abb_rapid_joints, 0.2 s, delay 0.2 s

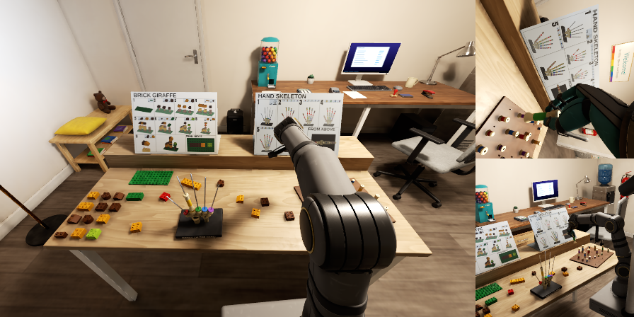R joints -16 12 -21 92 -38 46 19, 541 -126 998, -10 -50 -86, 97 -23 2, 7, tips 12 29 105, 21 48 106, 6 48 105. Torso joints 430. Base. Camera 25 152 1415, 78 -6 -62, -7 -100 0
MoveAbsJ [-16.0,11.8,-21.3,92.2,-38.2,45.7,19.1], vmax, fine, tool0;
g_MoveTo 6.7;
Set_thumb [12.4,28.7,104.5];
Set_index [20.7,47.9,106.3];
Set_middle [5.7,48.0,105.1];
Set_torso [430.2];
Set_base [0.0,0.0,0.0];

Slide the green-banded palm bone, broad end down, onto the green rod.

MoveAbsJ [-26.5,5.1,-14.8,92.1,-42.2,59.1,26.6], vmax, fine, tool0;
g_MoveTo 0.0;
Set_thumb [13.3,35.1,102.8];
Set_index [19.6,43.5,104.9];
Set_middle [5.5,46.1,104.3];
Set_base [0.1,0.2,0.0];
